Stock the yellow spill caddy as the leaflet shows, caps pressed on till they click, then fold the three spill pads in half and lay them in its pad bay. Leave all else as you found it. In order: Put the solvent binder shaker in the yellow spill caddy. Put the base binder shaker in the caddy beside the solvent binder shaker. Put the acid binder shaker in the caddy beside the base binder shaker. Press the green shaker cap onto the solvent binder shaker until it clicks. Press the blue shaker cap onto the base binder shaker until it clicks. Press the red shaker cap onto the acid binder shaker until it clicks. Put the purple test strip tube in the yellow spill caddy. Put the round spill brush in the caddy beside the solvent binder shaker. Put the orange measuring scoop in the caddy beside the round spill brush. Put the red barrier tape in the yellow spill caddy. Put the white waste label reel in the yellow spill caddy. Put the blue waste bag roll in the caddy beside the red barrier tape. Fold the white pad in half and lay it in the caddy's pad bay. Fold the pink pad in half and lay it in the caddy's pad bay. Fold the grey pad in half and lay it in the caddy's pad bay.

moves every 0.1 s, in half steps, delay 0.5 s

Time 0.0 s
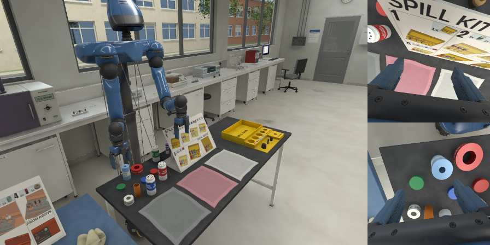C523 R403670514500600500561500579094e381636586 L494647557500600500561500579094e466613627

hold
L503498499500496500500
L508498498502488501500
L517496497503480499500
L524496497503472499500
L527494496503466499500
L527494496506466499500
L528494498506466499500
L528492498504466498500
L526492498504466498500
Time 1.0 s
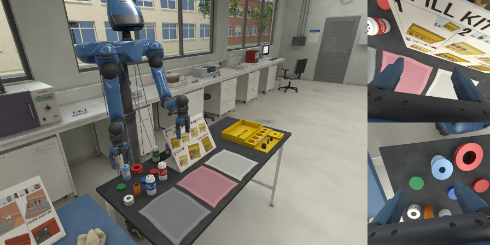C523 R403670514500600500561500579094e381636586 L496646556500600501552499585094e467612626

L524492500504466498500
L527492499504466498500
L526492501504466501500
L526492501504466498500
L526492501504466498500
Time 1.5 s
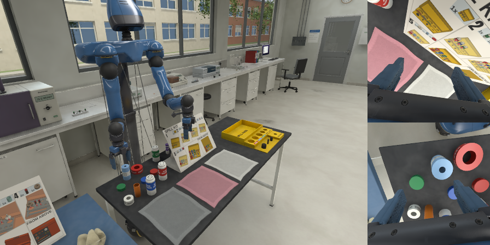C523 R403670513500600500561500579094e381636586 L504645555500600506521495598094e471607623

L525490502504466498500
L527490504505468496500
L527490504505468496500
L525490505505466496500
L525490505505466496500
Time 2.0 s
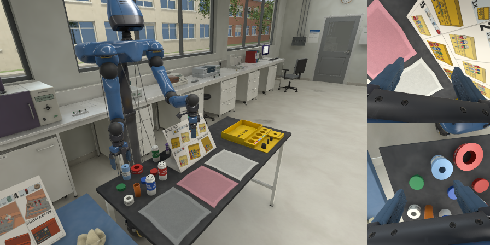C523 R403670514500600500561500579094e381636586 L511643555499600510488490599094e476601620

L524490507504466498500
L524488507505466496500
L524488507505468496500
L524488507505468496500
L523488509505466496500
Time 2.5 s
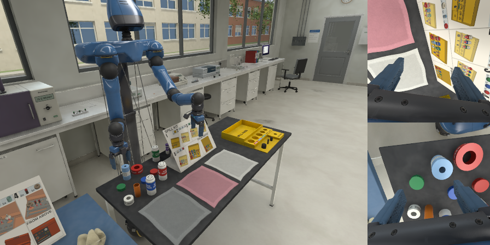C523 R403670514500600500561500579094e381636586 L518640556498599514457486589094e481595617

L522488510506466495500
L524488511506468495500
L524488511505468496500
L522486510506466495500
L521486512505466493500
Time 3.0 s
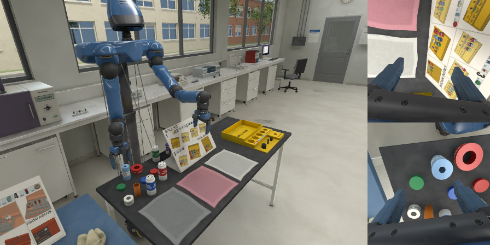C523 R403670514500600500561500579094e381636586 L525637558496598518430484570094e485589616

L523486513505468493500
L521488515506468495500
L520486514506468495500
L521486515506466495500
L520486516507466493500
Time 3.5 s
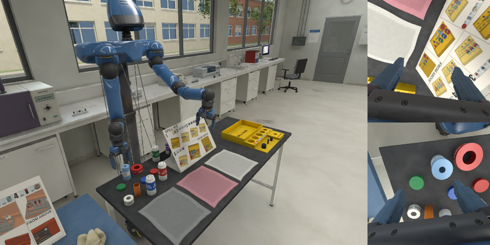C523 R403670514500600500561500579094e381636586 L532634561494597522411485543094e490582614

L520486516507468493500
L519486515506468495500
L518484517506468495500
L518484520507468493500
L518484520508468491500
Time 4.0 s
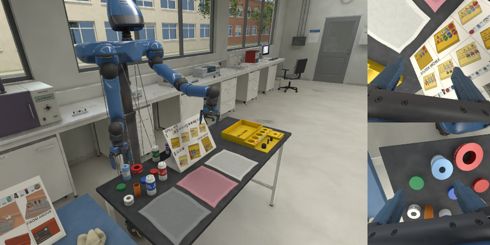C523 R403670514500600500561500579094e381636586 L538630565492596525401489511094e494575615

L519484518507468493500
L516488516506472495500
L510490514505478493500
L504492508502488497500
hold
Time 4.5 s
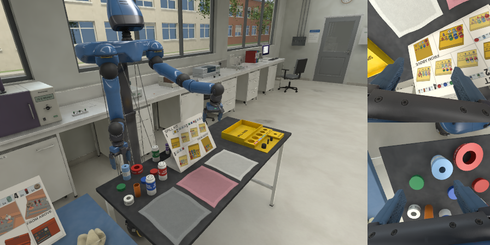C523 R403670514500600500561500579094e381636586 L543627570490595529402496479094e499569615

L500498500500498500500
hold
hold
B500496499
B499487495
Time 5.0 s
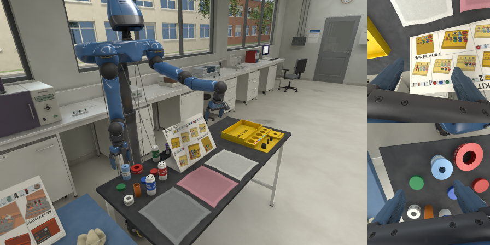C523 R403670514500600500561500579094e381636586 L546624573488594530408501460094e501564616

B498474490
B498463486
B497456484
B497455483
B497459484
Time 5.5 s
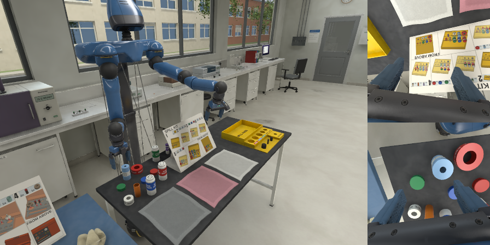C523 R402670513500600500561500579094e381636586 L546624572488595530408501460094e501563615

B498467488
B499478492
B499490496
hold
hold
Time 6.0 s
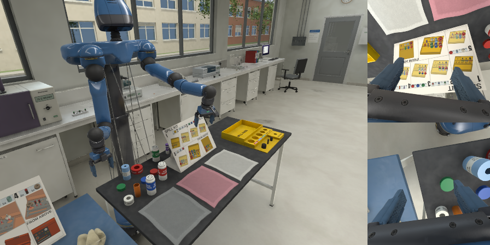C523 R379670496500600500566500575094e364636572 L525624546490594531406501465094e486563595

hold
R498500499
hold
hold
hold
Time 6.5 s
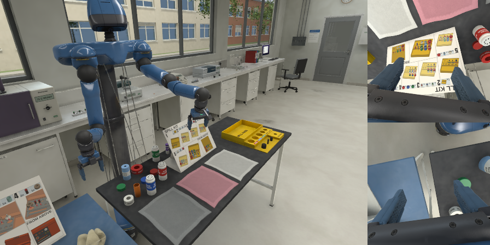C523 R370670491500600500567500574094e354636565 L518624538490594531406501467094e477563585

hold
hold
R506498501500500500480 L500502500497508501480
R510498499 L495504493495516501500
R514496499498500499500 L492506486494524503500
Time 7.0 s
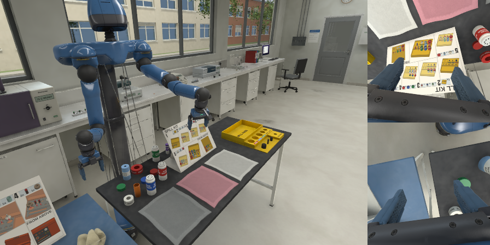C523 R370670490500600500568500574094e354636565 L517624538490594532406501467094e477563585

R519494499 L492506482491530504500
R523494499499502497500 L492508482491532504500
R523494499499502497500 L491508483491532504500
R523494499 L493508484489532503500
R523494499497500498500 L493508484489532503500
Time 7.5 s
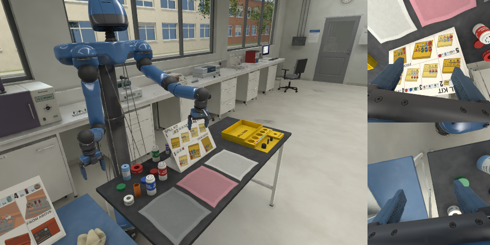C523 R372670491500600500567500574094e355636565 L517625538492595529403499475094e476567585

R522494501 L490506485491534504500
R522494501499502497500 L487504486492534502500
R522494498499502497500 L486506488492532502500
R522494498 L488506489492532502500
R522494498498500499500 L490504490493534501500
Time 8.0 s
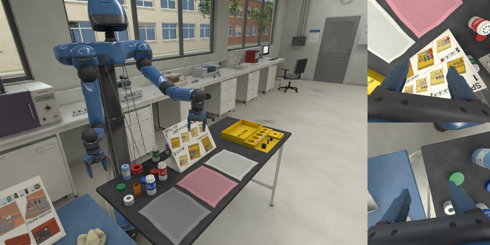C523 R378668490501600499568500573074e356635564 L515627532497597522400495506074e473574585

R522494501497502498500 L487504490493534501500
R522494501 L487504490493534501500
R522494498499500497500 L487504490493534501500
R522494498499500497500 L484502491491532500500
R523494499 L483502493492532498500
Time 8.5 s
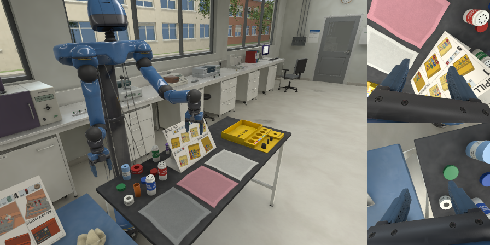C523 R385667490503600497569500573074e357635563 L512628529501599515408495538074e470581587

R523494499498502499500 L484502496494534499500
R522494498497502498500 L486500497494534499500
R523494499 L483500497495534497500
R522494501499500497500 L483500497495534497500
R521494500499500497500 L483502497495534497500
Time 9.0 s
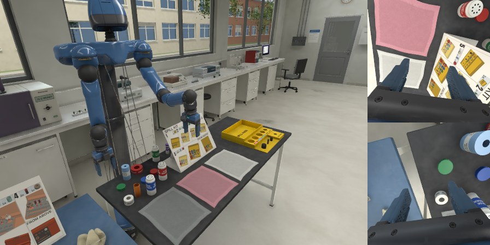C523 R391665490505600495569500572074e358635562 L508629526504600507425499566074e466589589

R522494498499502497500 L481500496495534497500
R523494499498502499500 L480498498495532497500
R523494499498500499500 L481498501494532494500
R522494501498500499500 L483498502494534494500
R521494500498502496500 L482498504496534495500
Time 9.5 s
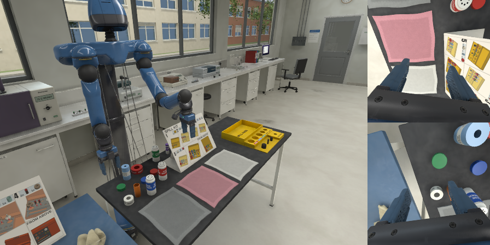C523 R397664490506600494570500571074e360634560 L504630525508600499451505587074e462596591

R522496498 L479496504497532494500
R523496499 L479496504495532493500
R523496499498500499500 L480496503495534493500
R523496499 L479498504497534494500
R523498499498502499500 L480496507497532494500
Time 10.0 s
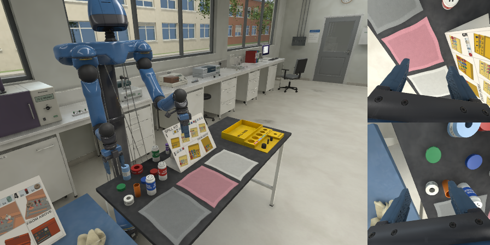C523 R403662490507599492571500571074e362634559 L499629525511599490481511598074e458602595

R521498500499502497500 L480494507496532491500
R521498500499500497500 L479494509496532491500
R523498499 L478492510496534491500
R523498499498500499500 L477494512497534489500
R522500501 L478494510497532489500
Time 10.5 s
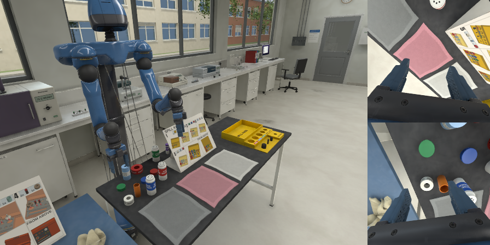C523 R410661489509599491571500570074e365633557 L493629526513598483514515598074e454609599

R522500501498500499500 L478492510496532491500
R522500498 L477492512496532491500
R523500499 L479492513497532489500
R522500501 L478492515498532487500
R521502500498500499500 L477490517496532486500
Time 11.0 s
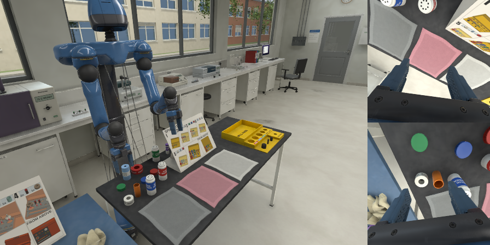C523 R416661489510599489572500570074e367633556 L487627528516595474546516587074e450614603

R523502499 L477490517496530486500
R523502499499500497500 L476490518497530485500
R523500499 L476490518499532486500
R522500501 L471492518498532487500
R522502501498500499500 L466494520498528487500
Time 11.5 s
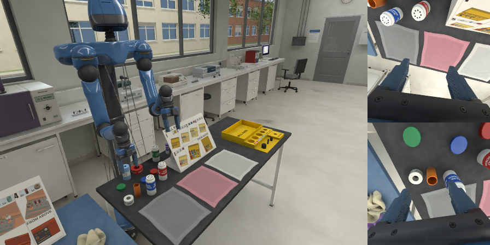C523 R423661489510599489572500570074e370632555 L481625532517593466572512568074e446619609

R523502499 L451500525496518491500
R522500498 L435506530498508496500
R521500500 L422510532498504499500
R522502501498500499500 L414512534498500499500
R522502501 L415518537497498498500
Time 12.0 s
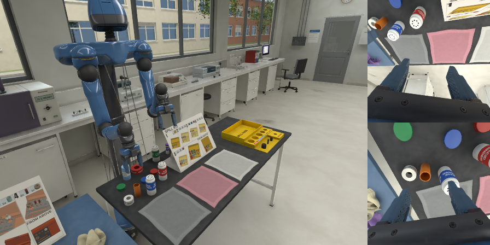C523 R429662489512599488572500569074e373631553 L473622537518589458590503543074e442624615

R523502499499500497500 L421524538
R523500499 L438536545503498502500
R522502501 L452550551509496505500
R523502499498500499500 L468564556512494507500
R523502499 L479574557514492508500
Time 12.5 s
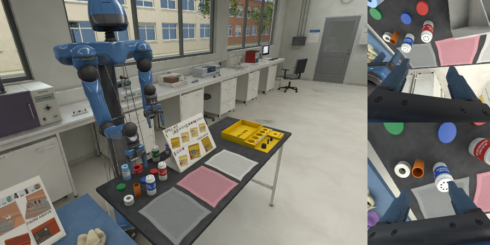C523 R435663489512598487572501569074e376629552 L454624546519587455593500538074e432630625

R523500499 L491578557514490508500
R523500499498498499500 L500580553517490507500
R522502501 L516580541519490511500
R521502500498500499500 L531578531519488511500
R517502498 L533564523516488509500
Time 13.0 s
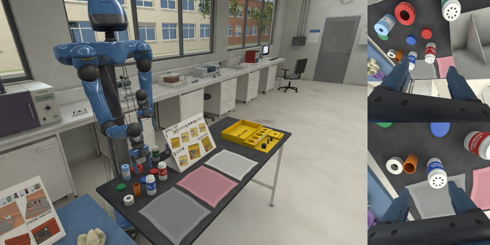C523 R442663489513598486572500569074e379628551 L440638559518590461591500542074e426635642

R513502498 L526544515512492507500
R507500499 L512522507
hold
L499500502
L499498502500500500500
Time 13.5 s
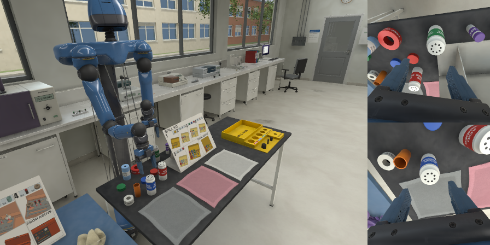C523 R448664489514598485572501570074e382627550 L443660571513597478586500551074e425636656

hold
hold
L501500498
R498500499 L501498498
hold
